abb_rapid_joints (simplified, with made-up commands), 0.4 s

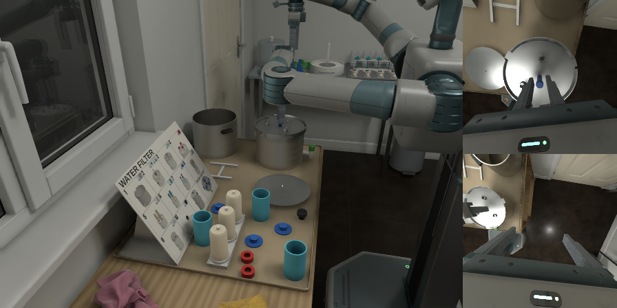R joints 130 65 -108 98 -71 106 -147, 526 -471 404, 0 0 -100, 0 -100 0, 128. L joints 91 -6 -89 83 -89 91 -75, 535 -180 193, 0 0 -100, 27 -96 0, 32. Torso joints 703. Base. Camera 362 1202 790, 24 -84 -48, -97 -25 -3
T_ROB_R: MoveAbsJ [130.2,65.4,-108.3,98.3,-71.2,105.9,-147.1], v10, fine, tool0;
T_ROB_R: g_MoveTo 128.0;
T_ROB_L: MoveAbsJ [90.9,-6.3,-88.6,82.9,-89.5,91.1,-75.0], v10, fine, tool0;
T_ROB_L: g_MoveTo 32.0;
Set_torso [702.9];
Set_base [0.0,0.0,0.0];

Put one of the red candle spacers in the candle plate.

T_ROB_L: MoveAbsJ [94.8,-4.3,-85.5,85.4,-85.8,94.2,-74.2], v150, fine, tool0;
